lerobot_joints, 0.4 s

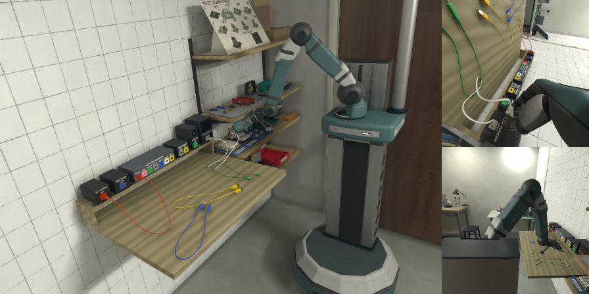R joints 63 32 130 -48 -70, 287 -510 998, -22 -83 -52, 97 -25 -1, 8, tips 17 30 125, 16 62 126, 6 45 64. Torso joints 697. Base. Camera 1483 436 1589, -69 -60 -40, -61 78 -11
{"j1.pos": 63.3, "j2.pos": 32.5, "j3.pos": 130.0, "j4.pos": -47.8, "j5.pos": -70.3, "grip.pos": 8, "thumb_x.pos": 16.5, "thumb_y.pos": 30.2, "thumb_z.pos": 124.7, "index_x.pos": 15.7, "index_y.pos": 61.7, "index_z.pos": 125.5, "middle_x.pos": 6.1, "middle_y.pos": 44.5, "middle_z.pos": 64.3, "t1.pos": 696.9, "forward.pos": 0.0, "left.pos": 0.0, "turn_left.pos": 0.0}

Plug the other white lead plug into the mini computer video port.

{"j1.pos": 58.2, "j2.pos": 36.7, "j3.pos": 119.9, "j4.pos": -41.9, "j5.pos": -70.2, "grip.pos": 0, "thumb_x.pos": 17.3, "thumb_y.pos": 38.0, "thumb_z.pos": 122.7, "index_x.pos": 16.4, "index_y.pos": 53.7, "index_z.pos": 123.3, "middle_x.pos": 6.1, "middle_y.pos": 44.6, "middle_z.pos": 64.6, "t1.pos": 696.9, "forward.pos": 0.0, "left.pos": 0.0, "turn_left.pos": 0.0}
